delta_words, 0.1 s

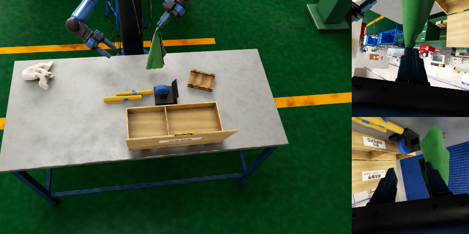R -251 1249 1066, 82 50 -29, 34 -1 94, 51. L 7 1046 1073, -61 53 -59, 70 0 -72, 2. Base. Camera 2312, 7 88 48, 100 -8 0

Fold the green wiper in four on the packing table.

R right 0 L right 0 tipaway 0 close 2 B500500500
